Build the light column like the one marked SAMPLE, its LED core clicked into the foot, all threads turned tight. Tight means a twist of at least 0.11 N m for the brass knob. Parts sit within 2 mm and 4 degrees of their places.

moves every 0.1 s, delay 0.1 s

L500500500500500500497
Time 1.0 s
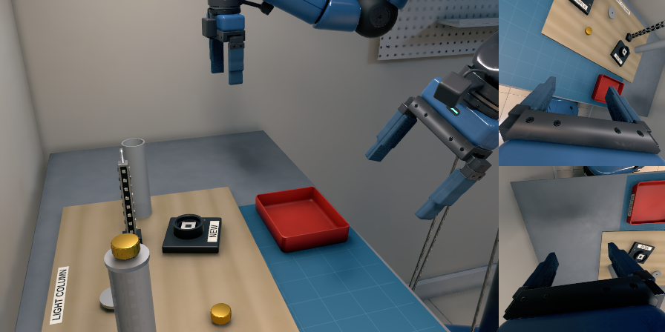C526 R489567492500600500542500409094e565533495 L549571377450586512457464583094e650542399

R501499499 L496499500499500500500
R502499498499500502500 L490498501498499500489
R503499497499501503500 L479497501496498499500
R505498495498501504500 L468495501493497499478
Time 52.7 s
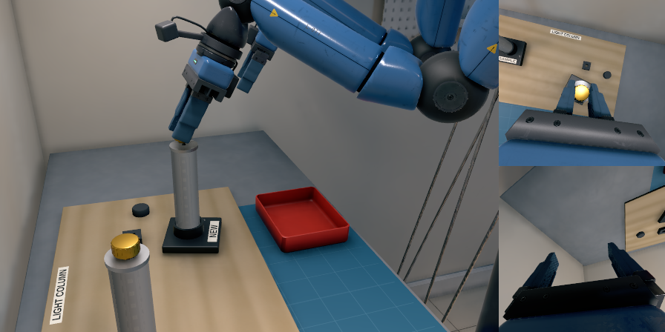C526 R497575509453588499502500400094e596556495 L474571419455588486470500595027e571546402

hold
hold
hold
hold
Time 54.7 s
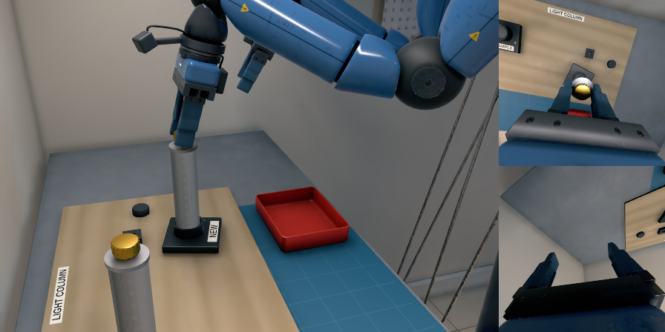C526 R497575509453588499502500400094e596556495 L474573419477597493470500595037e562541402

L502500501504500487500
L502499500503500490500
L501499500502500492500
L501500500502500494500
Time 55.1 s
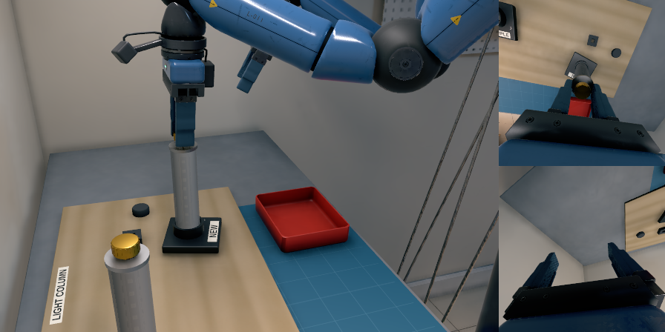C526 R497575509453588499502500400094e596556495 L475573419495600498470500595037e554535402

L501500500502496496500
L500499500501486498500
L500499501500474499500
L501500500500461500500
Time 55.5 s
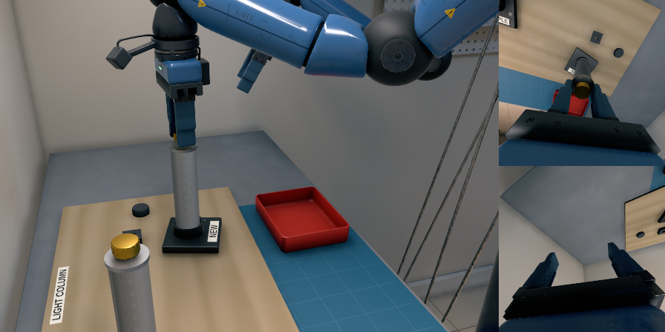C526 R497575509453588499502500400094e596556495 L475573419501600500456500590037e551533401

L501500500500452500500
L500500500500449500500
L500499500500449500500
L500500500500449500500
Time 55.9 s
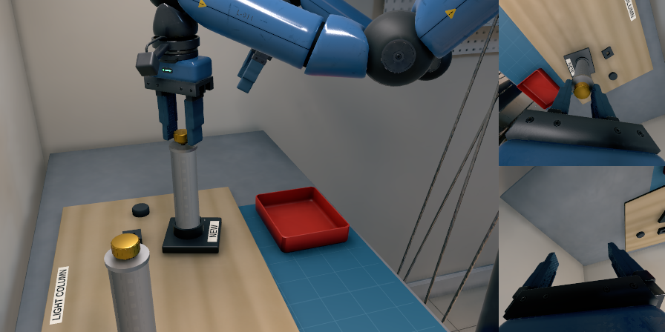C526 R498575509453588499502500400094e596556495 L475573419500600501408500538037e551533401

L500500500500449500500
L500500500500449500500
L500499500500449500500
L500499500500449500500
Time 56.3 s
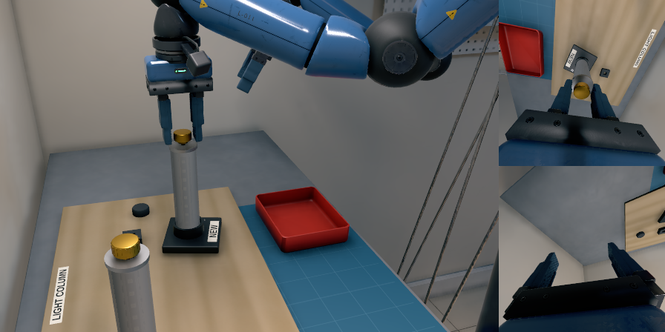C526 R497575509453588499502500400094e596556495 L475573419500600501408500462037e551533401

L500500500500450500500
L500500500500449500500
L500500500500449500500
L500500500500449500500
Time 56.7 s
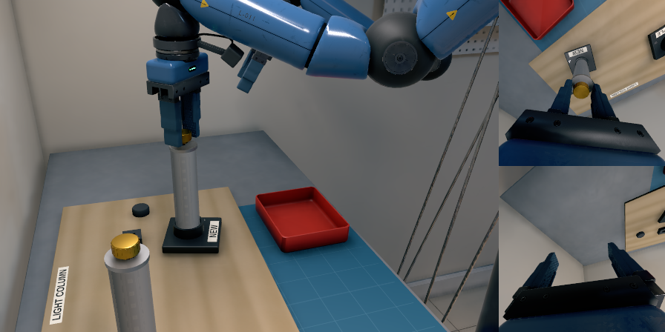C526 R497575509453588499502500400094e596556495 L475573419499600500462500408037e551533401

L500500500500449500500
L500499500500449500500
L500499500500449500500
L501500500500449500500
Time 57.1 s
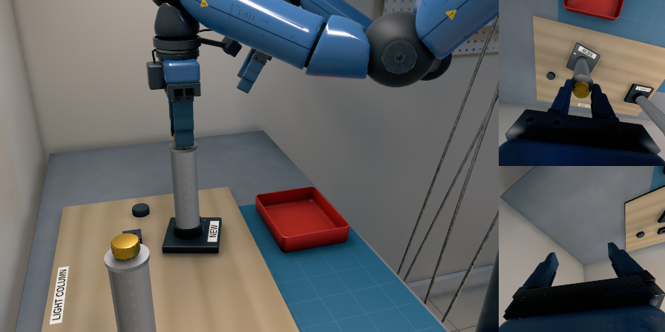C526 R497575509453588499502500400094e596556495 L475573419499600500538500407037e551533402

L501500500500449500500
L500500500500449500500
L500499500500449500500
L500499500500450500500
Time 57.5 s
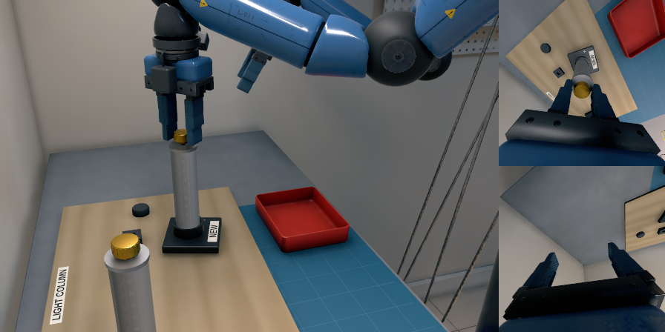C526 R497575509453588499502500400094e596556495 L475573419500600499592500461037e551533402

L500500500500450501500
L501500499500449501500
L501500500500453500500
L500499500500463500500
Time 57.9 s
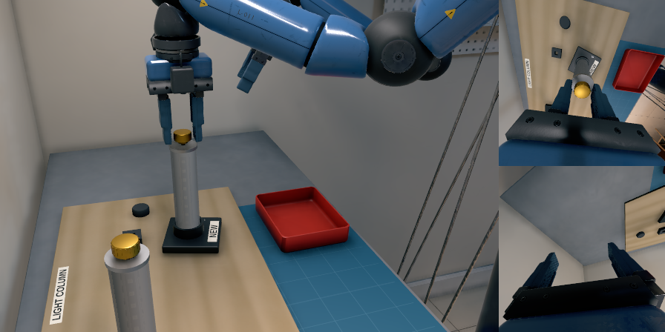C526 R497575509453588499502500400094e596556495 L475573419500600499593500536037e551533402

L500499500500475500500
L500500500500488500500
hold
hold
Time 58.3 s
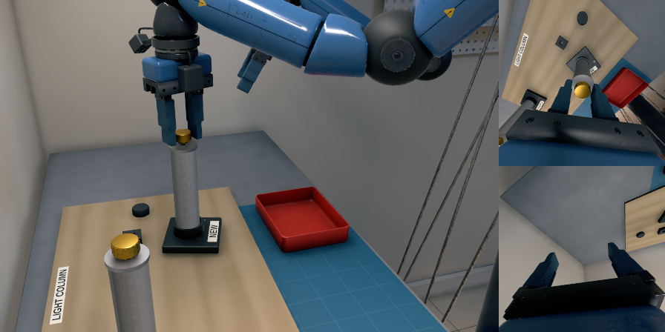C526 R497575509453588499502500400094e596556495 L475573419500600499577500564037e551533402

L501500500500500500484
hold
hold
hold
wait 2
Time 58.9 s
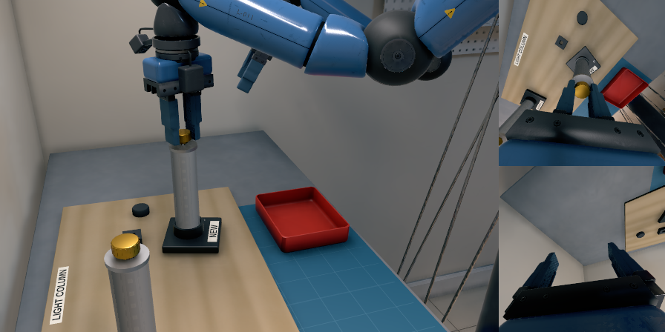C526 R497575509453588499502500400094e596556495 L475573419501600499577500564027e551533402

hold
L500499500500501500493
L500499500500501500504
L500499500500500500500
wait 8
L500498499500511500500
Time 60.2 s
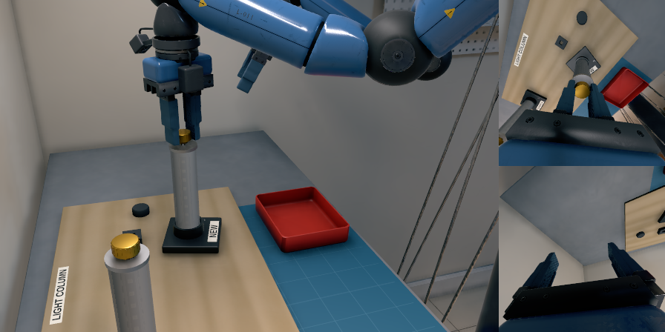C526 R497575509453588499502500400094e596556495 L475573419501600499578500563027e551533402

L500498499500524500500
L500498500500538500500
L500498500500548500500
L500498500500552500500
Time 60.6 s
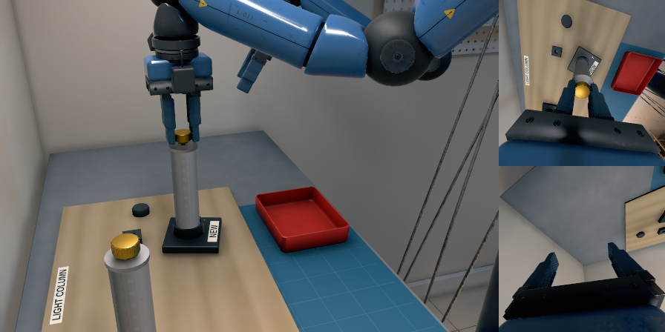C526 R497575509453588499502500400094e596556495 L475573419500600499597500524027e551533402

L500498500500553500500
L500499500500553500500
L500499500500553500500
L501499500500553500500
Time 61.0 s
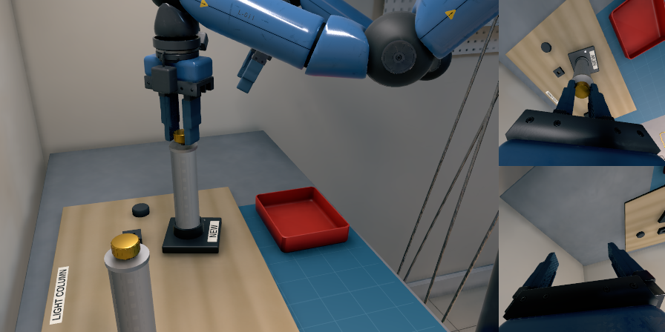C526 R497575509453588499502500400094e596556495 L475573419499600499584500446027e551533402

L501499500500553500500
L500499500500553500500
L501499500500553500500
L501499499500553500500
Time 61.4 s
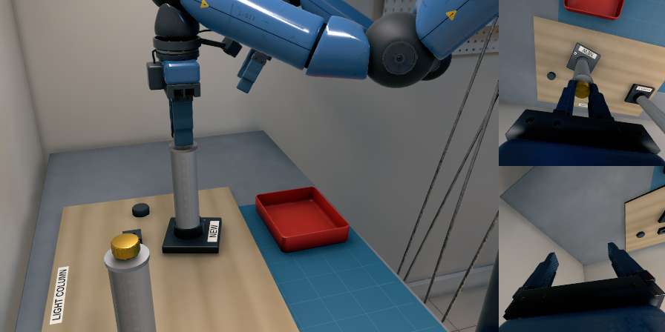C526 R497575509453588499502500400094e596556495 L475573419499600500528500404027e551533401

L501499499500554500500
L501499500499553500500
L501499500499553500500
L501499499500553500500
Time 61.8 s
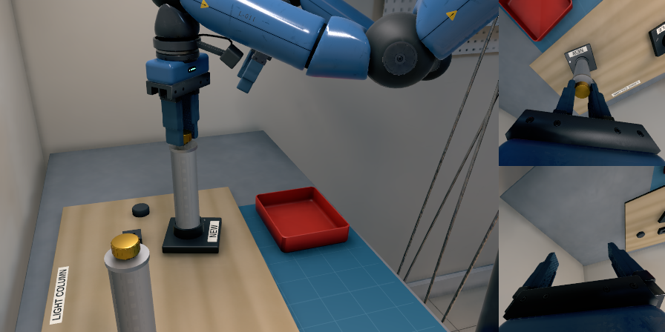C526 R497575509453588499502500400094e596556495 L475573420499600501441500419027e552533401

L501499499500553500500
L501499499499553500500
L500499499499553500500
L500499499500553500500
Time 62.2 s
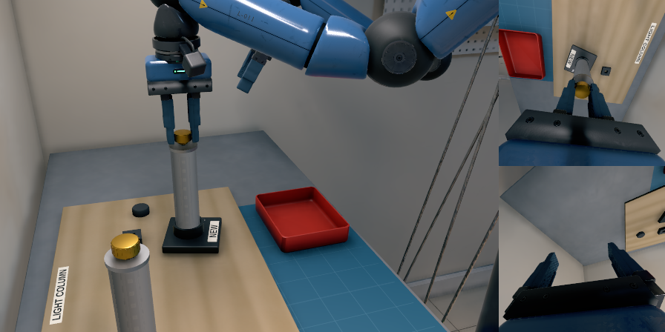C526 R497575509453588499502500400094e596556495 L475573420500600501401500488027e551533401

L500499499500553500500
L500499499500553500500
L500499499500551500500
L500499499500538500500
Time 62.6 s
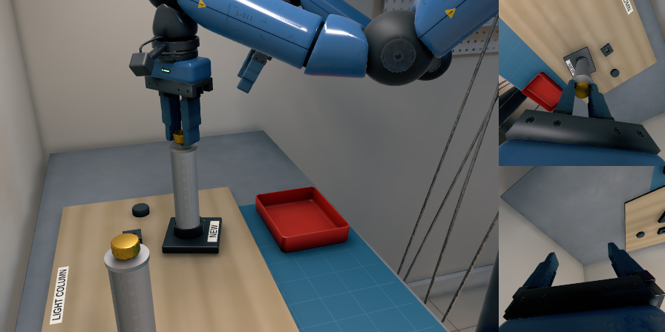C526 R498575509453588499502500400094e596556495 L475573419501600501423500563027e551533401

L500499499500525500500
L500499499500519500500
L500499500500518501500
L500499500500517501500
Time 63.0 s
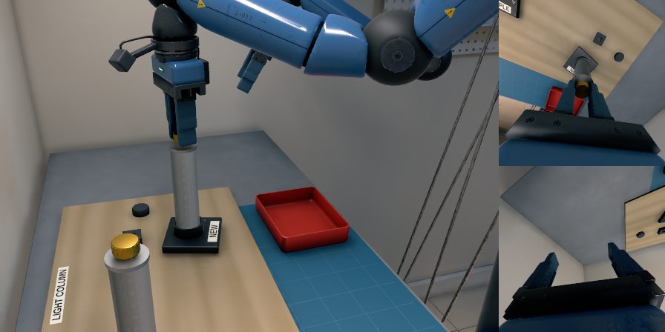C526 R497575509453588499502500400094e596556495 L475573419501600501453500588027e551533401

L500499499500517500500
L500499499500514500500
L500499500500510500500
L500499500500509500500
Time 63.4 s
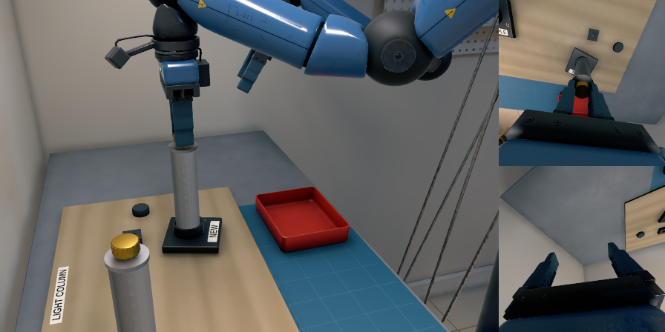C526 R497575509453588499502500400094e596556495 L475573419501600501475500597027e551533401

L500499500500509500500
L500499499500508500500
L500499499500508500510
hold
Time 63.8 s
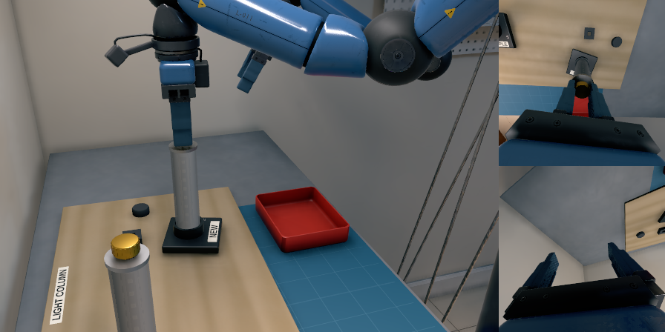C526 R497575509453588499502500400094e596556495 L475573419501600500488500599027e551533401

hold
L500499500
L500500500500498500500
L501500500500489500500
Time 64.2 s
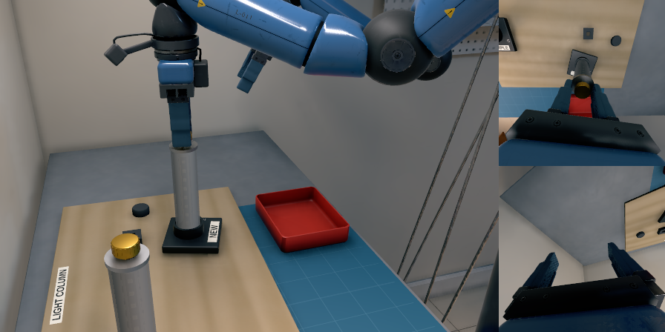C526 R497575509453588499502500400094e596556495 L475573419501600500490500600037e551532401

L501500500500477500500
L500500501500463500500
L500500501500452500500
L500499500500448500500
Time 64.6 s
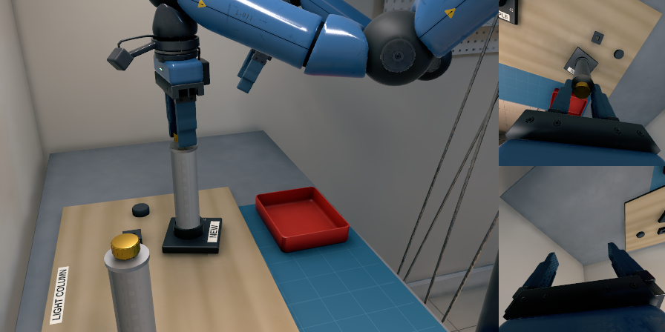C526 R497575509453588499502500400094e596556495 L475573419501600501449500586037e551533401

L500499500500447500500
L500500500500447500500
L500500500500447500500
L500500500500447500500
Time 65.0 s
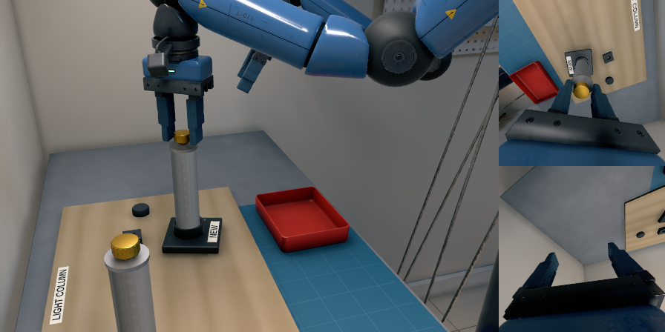C526 R497575509453588499502500400094e596556495 L475573419500600501402500522037e551533401

L500500500500447500500
L500499500500447500500
L500499500500447500500
L500500500500447500500
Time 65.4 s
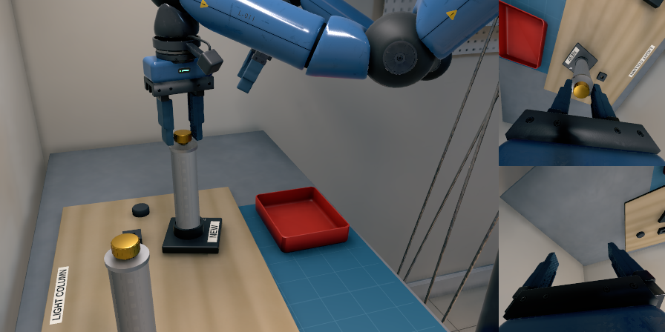C526 R497575509453588499502500400094e596556495 L475573419499600501417500444037e551533401

L500500500500447500500
L501500500500447500500
L501499500500447500500
L500499500500447500500
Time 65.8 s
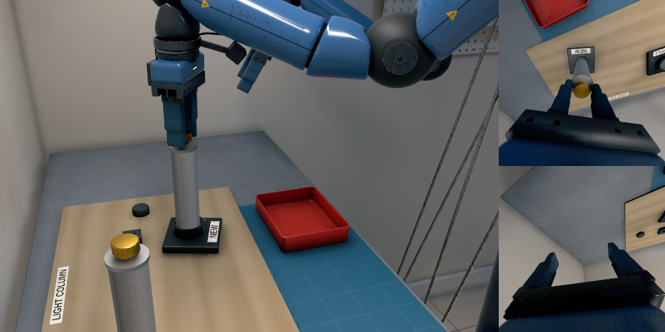C526 R497575509453588499502500400094e596556495 L475573419499600500484500401037e552533401

L500500500501447500500
L500500500501447500500
L500500499500447500500
L500499499500447500500
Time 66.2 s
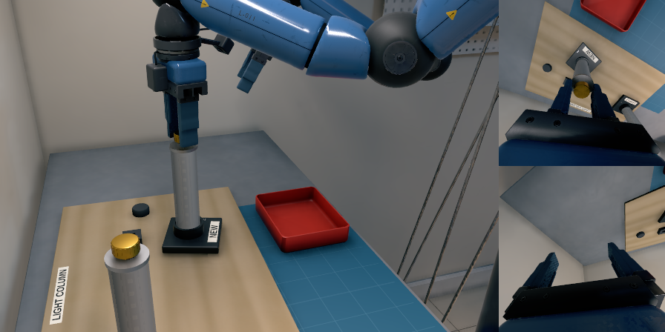C526 R497575509453588499502500400094e596556495 L475573419499600500561500421037e551533401

L500499500500447500500
L500499500500446500500
L501500500500447500500
L501500500500447500500
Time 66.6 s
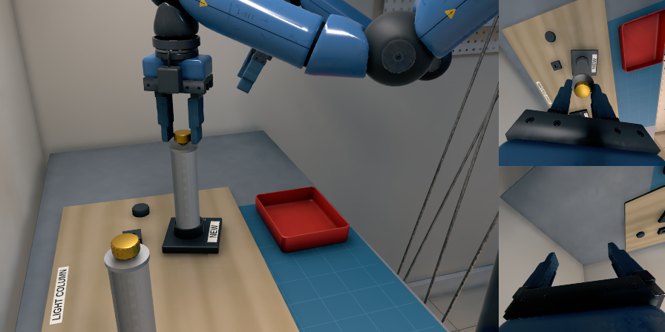C526 R497575509453588499502500400094e596556495 L475573419500600499600500491037e551533402

L501500500500449500500
L500500500500458500500
L500500500500470500500
L500499500500484500500
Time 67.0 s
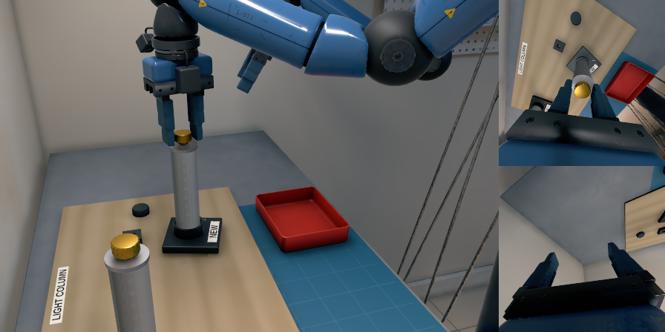C526 R497575509453588499502500400094e596556495 L475573419501600499582500557037e551533402

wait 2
L501500500500500500484
hold
L500500500
hold
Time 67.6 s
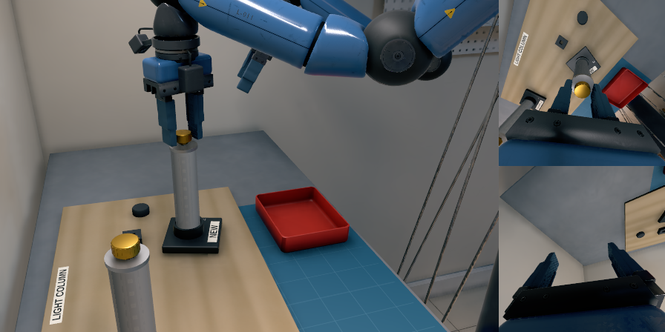C526 R497575509453588499502500400094e596556495 L475573419501600499577500564037e551533402

hold
hold
hold
L500500500500500500493
L500500500500500500504
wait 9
L500501500500512500500
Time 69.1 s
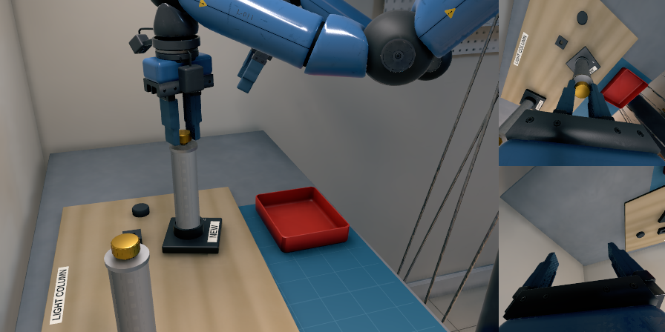C526 R498575509453588499502500400094e596556495 L475573419501600499577500564027e551533402

L500501500500525500500
L500501500500538500500
L499501500500548500500
L499501500500552500500
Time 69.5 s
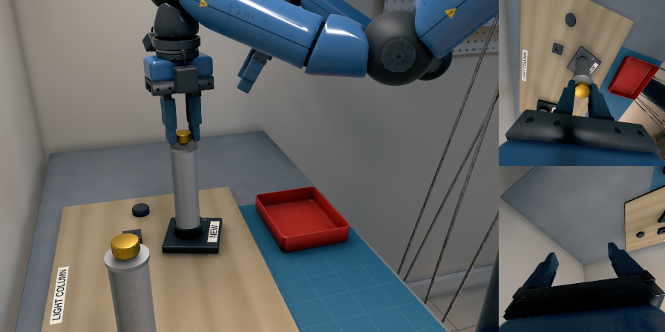C526 R498575509453588499502500400094e596556495 L475573419500600499594500533027e551533402

L500501500500553500500
L500501500500553500500
L500501500500553500500
L500501500500553500500
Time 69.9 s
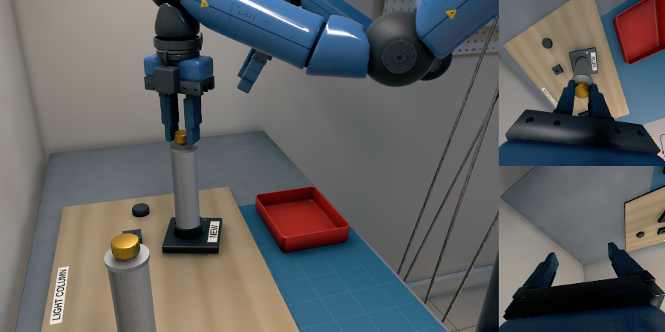C526 R498575509453588499502500400094e596556495 L475573419499600499589500455027e551533402

L500501500500553500500
L500501500500554500500
L500501500500554500500
L500501500500553500500
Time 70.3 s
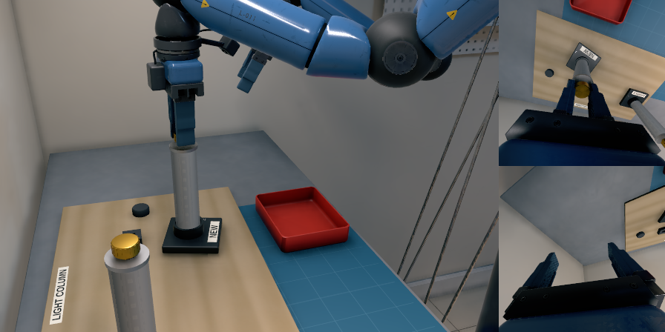C526 R498575509453588499502500400094e596556495 L475573419499600500528500404027e551533401

L500501500500553500500
L500501499500553500500
L500501499500553500500
L500501499500553500500
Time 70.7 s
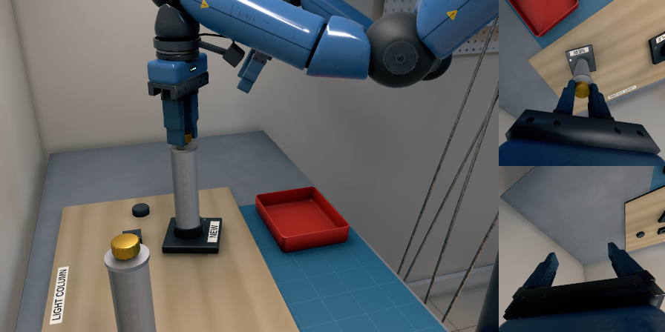C526 R498575509453588499502500400094e596556495 L475573419499600501449500414027e551533401

L500501499500553500500
L500501499500553500500
L500501499500553500500
L500501499500553500500
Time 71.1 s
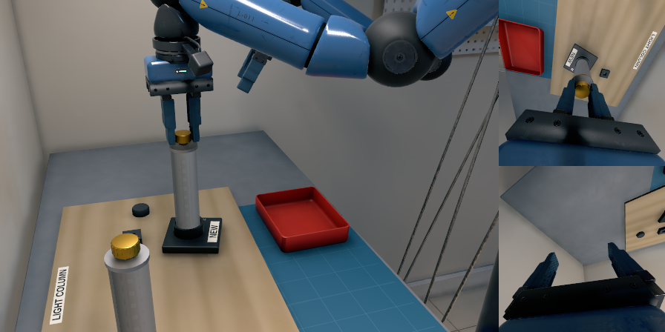C526 R498575509453588499502500400094e596556495 L475573419500600501403500478027e551533401

L500501499500553500500
L500501499500554500500
L500501499500554500500
L500501499500553500500
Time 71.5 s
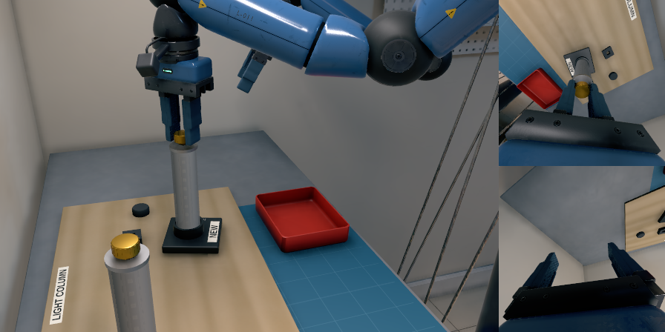C526 R498575509453588499502500400094e596556495 L475573419501600501417500556027e551533401

L500501499500551500500
L500501499500542500500
L500501499500530500510
L499501499500516500500
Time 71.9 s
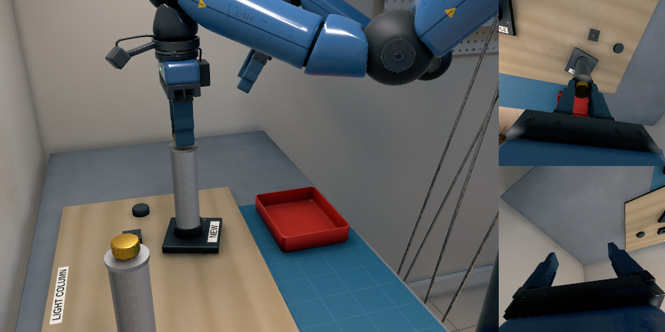C526 R498575509453588499502500400094e596556495 L476573419501600500477500597027e551533401

hold
hold
hold
hold
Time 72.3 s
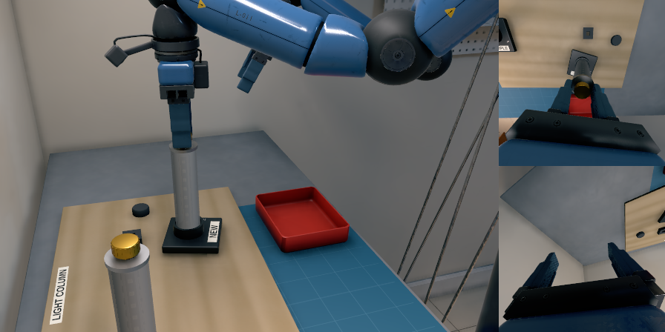C526 R498575509453588499502500400094e596556495 L475574419501600500491500600037e551532401

L501499501500498500500
L501499501500489500500
L501500500500477500500
L500500500500463500500
